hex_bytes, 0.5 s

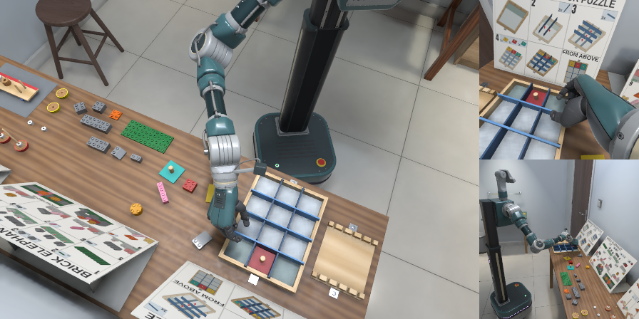R 35 822 224, 43 87 -25, -45 -3 -89, 16, tips 15 25 124, 15 68 125, 6 43 74, -10 40 66, -21 39 59. Base. Camera 901, 3 89 46, 100 -3 0

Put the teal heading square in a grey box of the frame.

42C6215B35E47DDBD4D5D800800800800800800800800800800800800800800800800800800
